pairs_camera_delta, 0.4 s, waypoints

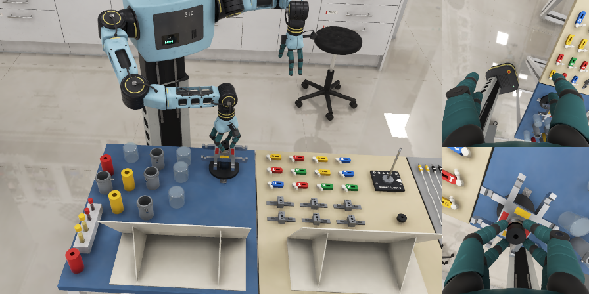R 16 -13 1615, -2 73 69, -90 29 -33, 22, tips 18 -19 132, 19 19 131, -19 20 132, -19 -19 131. L 274 -334 1715, -2 73 68, 21 67 -71, 112, tips 19 66 131, 19 -66 131, -19 -66 131, -19 66 131. Base. Camera 1226, 2 -73 -68

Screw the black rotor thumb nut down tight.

R: position x=+0 y=+0 z=+1 rotation rx=+0.5 ry=-29.3 rz=-27.4 grip=-1 thumb thumb_x=+0 thumb_y=+0 thumb_z=+0 index index_x=+0 index_y=+0 index_z=+0 middle middle_x=+0 middle_y=-1 middle_z=+0 ring ring_x=+0 ring_y=-1 ring_z=+0 | L: position x=+0 y=+0 z=+0 | base forward=+0 left=+0 turn_left=+0.0
